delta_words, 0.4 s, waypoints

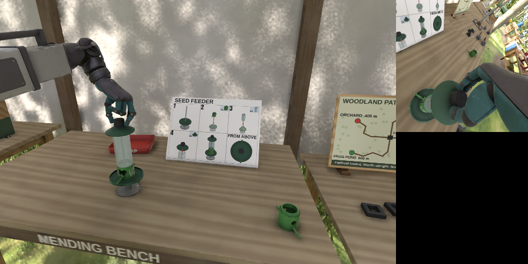R -260 235 710, -13 99 -10, 98 11 -18, 38, tips 15 20 122, 23 70 123, 6 75 123, -8 32 78, -18 32 70. Base. Camera 507, 0 36 93, 100 1 0

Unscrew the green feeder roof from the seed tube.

R near 2 tipnear 1 cw 26 close 9t501508498i500495500m500491500r500500499l500500500 B500501500
